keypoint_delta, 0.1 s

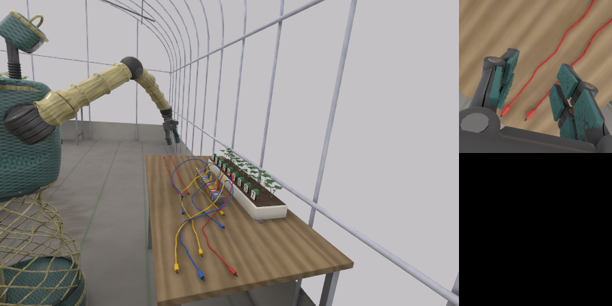R -372 349 1697, 30 95 -12, -72 14 -68, 52. Base. Camera 498, 2 23 97, 100 -10 0

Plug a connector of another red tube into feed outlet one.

R495506543486508502466505512 B500500500
